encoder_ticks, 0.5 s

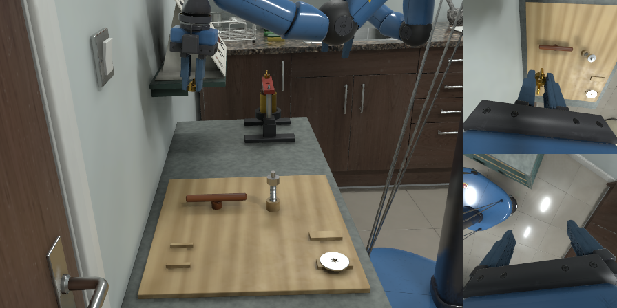R joints 46 -10 126 7 -111 90, 307 -412 1031, 15 1 -99, 72 -69 11, 94. L joints 20 38 78 1 -110 73, 626 414 1130, 11 2 -99, -99 -5 -11, 19. Torso joints 841. Base. Camera 334 1396 1408, 19 -89 -40, -98 -19 -4
2570,1938,3487,2130,786,3078,94,2280,2486,2934,2060,798,2879,19,841,0,0,2048

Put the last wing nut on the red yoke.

2570,1938,3487,2130,787,3077,94,2158,2316,3186,2046,779,3116,11,841,0,0,2048
